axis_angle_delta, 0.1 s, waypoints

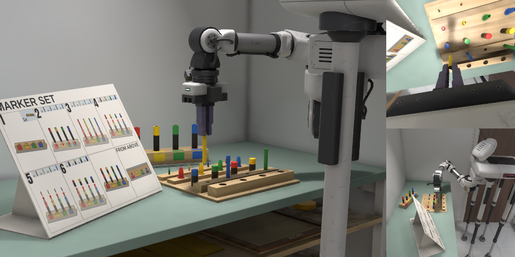R 567 85 156, -1 0 -100, -1 -100 0, 9. Base. Camera -597 1136 429, 74 -65 -17, -66 -76 1

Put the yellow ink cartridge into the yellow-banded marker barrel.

position: 1.8 -0.5 0.8; rotation: 0.55 0.78 -0.29 0.3; gripper: 0.8
base: 0.0 0.0 0.0
